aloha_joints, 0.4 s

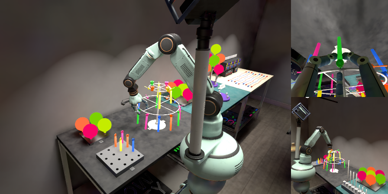R joints -17 32 105 -21 49 84, 441 76 938, -8 -27 -96, 63 -76 16, 43, tips 0 -13 146, 13 8 147, -51 30 147. Torso joints 305. Base. Camera -385 866 1579, 63 -65 -42, -70 -71 4
[-0.298, 0.551, 1.840, -0.360, 0.848, 1.458, 0.30, 0.000, -0.013, 0.146, 0.013, 0.008, 0.147, -0.051, 0.030, 0.147, 0.305, 0.000, 0.000, 0.000]

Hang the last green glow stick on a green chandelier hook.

[-0.298, 0.552, 1.840, -0.360, 0.849, 1.458, 0.34, 0.000, -0.019, 0.145, 0.016, 0.010, 0.147, -0.052, 0.030, 0.147, 0.305, 0.000, 0.000, 0.000]
